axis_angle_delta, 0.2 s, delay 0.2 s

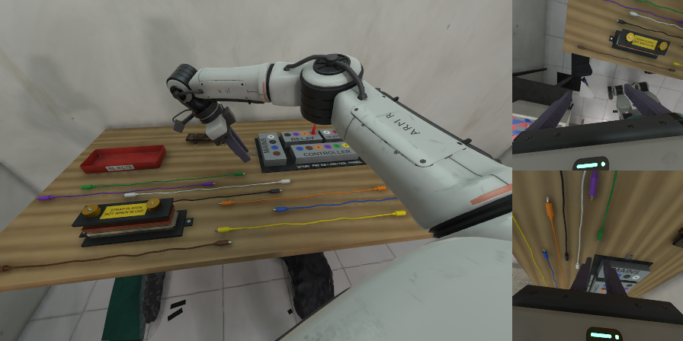R 574 -233 93, -8 -48 -87, 95 -29 8, 30. L 410 326 287, 0 0 -100, 0 -100 0, 128. Base. Head -29 42. Camera 144 -40 440, 66 -36 -66, -48 -88 0

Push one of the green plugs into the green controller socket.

right position: 1.1 2.6 -3.5; rotation: -0.59 0.56 0.58 10.9
left position: 0.0 0.0 0.0; rotation: -0.93 0.36 -0.03 0.1
base: 0.0 0.0 0.0
